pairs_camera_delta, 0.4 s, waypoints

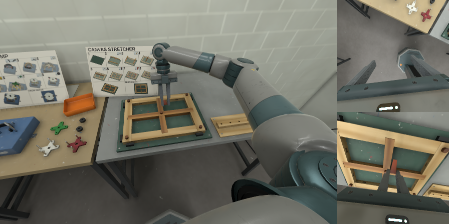R -16 -48 733, 5 87 49, 98 -14 15, 22. L -513 185 186, 0 69 72, 75 -48 46, 128. Base. Head -25 46. Camera 565, 0 -69 -72

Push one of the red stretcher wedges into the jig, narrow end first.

R: position x=-133 y=+5 z=+8 rotation rx=-2.1 ry=+1.1 rz=+0.1 grip=-3 | L: position x=+0 y=+0 z=+0 | base forward=+0 left=+0 turn_left=+0.0
